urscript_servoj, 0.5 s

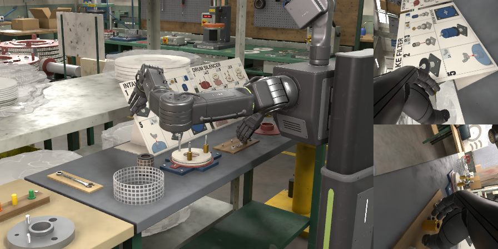R joints 77 50 -98 126 76 -37 -43, 399 -40 30, 41 15 -90, -35 94 0, 36, tips 12 15 105, 17 63 106, 3 64 105, -11 64 103, -23 65 91. L joints 59 83 -50 111 75 -54 -29, 534 397 182, 41 38 -83, -67 74 0, 36, tips 13 -15 104, 18 -64 106, 3 -64 105, -10 -64 102, -23 -66 92. Torso joints 641. Base. Camera -868 1276 614, 75 -60 -28, -62 -78 1
servoj([1.3521, 0.8795, -1.7064, 2.2057, 1.3184, -0.6441, -0.7455]) # right
rq_move(140) # right
set_thumb([0.012, 0.015, 0.105]) # right
set_index([0.017, 0.063, 0.106]) # right
set_middle([0.003, 0.064, 0.105]) # right
set_ring([-0.011, 0.064, 0.103]) # right
set_little([-0.023, 0.065, 0.091]) # right
servoj([1.0358, 1.4434, -0.8744, 1.9315, 1.3175, -0.9353, -0.5106]) # left
rq_move(141) # left
set_thumb([0.013, -0.015, 0.104]) # left
set_index([0.018, -0.064, 0.106]) # left
set_middle([0.003, -0.064, 0.105]) # left
set_ring([-0.010, -0.064, 0.102]) # left
set_little([-0.023, -0.066, 0.092]) # left
set_torso([0.641])
set_base([0.000, 0.000, 0.0000])

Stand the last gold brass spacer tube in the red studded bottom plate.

servoj([1.3513, 0.8789, -1.7071, 2.2057, 1.3166, -0.6436, -0.7447]) # right
rq_move(194) # right
set_thumb([0.012, 0.023, 0.105]) # right
set_index([0.017, 0.054, 0.106]) # right
set_middle([0.003, 0.054, 0.105]) # right
set_ring([-0.011, 0.056, 0.103]) # right
set_little([-0.023, 0.058, 0.091]) # right
set_index([0.018, -0.063, 0.106]) # left
set_little([-0.023, -0.065, 0.092]) # left
set_base([0.000, 0.000, -0.0001])
